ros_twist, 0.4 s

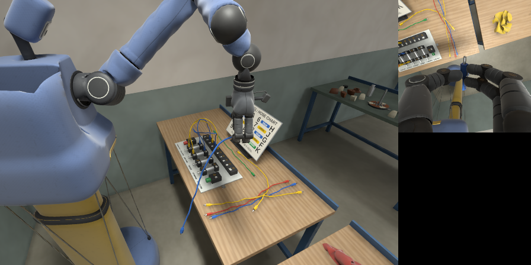R -195 -763 1442, -1 0 -100, -100 0 1, 4, tips 0 -16 158, 15 13 160, -15 10 160. Base. Camera -745 -614 1847, 82 -2 -57, -4 -100 -2

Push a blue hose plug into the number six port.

twist: {linear: {x: 0.000, y: 0.000, z: 0.000}, angular: {x: 0.00, y: 0.00, z: 0.00}}
gripper: {position: 0.000}
thumb: {thumb_x: 0.000, thumb_y: 0.000, thumb_z: 0.000}
index: {index_x: 0.000, index_y: 0.000, index_z: 0.000}
middle: {middle_x: 0.000, middle_y: 0.000, middle_z: 0.000}
cmd_vel: {linear: {x: 0.000, y: 0.000}, angular: {z: 0.000}}
